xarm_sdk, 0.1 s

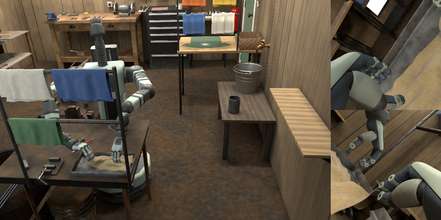R 643 -39 783, 46 54 -70, 46 53 71, 0, tips 11 35 105, 18 42 105, 4 41 106, -11 38 103. L 671 105 784, -1 1 -100, -95 32 1, 40, tips 12 -13 104, 18 -65 106, 3 -66 105, -11 -66 102. Base. Camera 1912 309 1724, -88 4 -47, 7 100 -4
right.set_servo_cartesian([643.4, -38.9, 782.6, 134.4, -0.2, 139.3])
right.set_gripper_position(0)
right.move_thumb(10.9, 34.7, 105.0)
right.move_index(17.6, 41.5, 105.3)
right.move_middle(4.1, 40.8, 105.7)
right.move_ring(-10.7, 38.4, 102.5)
left.set_servo_cartesian([671.4, 104.9, 784.4, 179.5, 0.3, -108.6])
left.set_gripper_position(424)
left.move_thumb(12.1, -12.8, 104.4)
left.move_index(17.8, -65.5, 105.5)
left.move_middle(3.2, -65.7, 105.5)
left.move_ring(-10.7, -66.1, 102.0)
base.move(0.0, 0.0, 0.0)

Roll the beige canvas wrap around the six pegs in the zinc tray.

right.set_servo_cartesian([642.4, -38.6, 784.6, 134.4, -0.2, 139.3])
right.set_gripper_position(3)
right.move_thumb(15.9, 65.7, 88.7)
right.move_index(15.7, 24.9, 96.9)
right.move_middle(4.0, 31.4, 99.7)
right.move_ring(-10.6, 38.3, 102.5)
left.set_servo_cartesian([671.4, 104.8, 784.4, 179.5, 0.3, -108.6])
left.set_gripper_position(426)
left.move_thumb(12.3, -12.7, 104.4)
left.move_index(17.8, -65.7, 105.6)
left.move_middle(3.3, -65.8, 105.4)
left.move_ring(-10.6, -66.0, 101.9)
